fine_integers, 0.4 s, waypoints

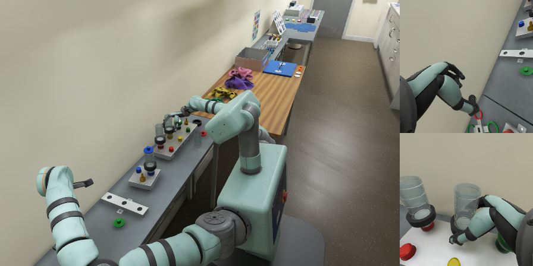R 627 -460 908, 8 64 -77, 99 -13 0, 69, tips 13 -1 104, 18 80 105, 3 80 105. L 575 295 1077, 0 0 -100, -90 44 0, 29, tips 13 -11 91, 13 -68 92, 5 -36 62. Base. Camera -52 687 1764, 33 -76 -56, -91 -40 2
62682,-46032,90802,-19514,-17071,-7069,6852,1281,-138,10429,1759,7958,10537,328,7991,10547,57496,29457,107657,-16636,26632,38,2867,1301,-1068,9085,1291,-6757,9161,519,-3631,6195,0,0,0

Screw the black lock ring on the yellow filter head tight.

62672,-46096,90216,-19538,-17061,-7088,5723,1282,463,10429,1759,7461,10536,328,7489,10547,57542,29467,107607,-16668,26673,96,2856,1286,-1022,9077,1304,-6826,9201,520,-3632,6206,11,-18,2
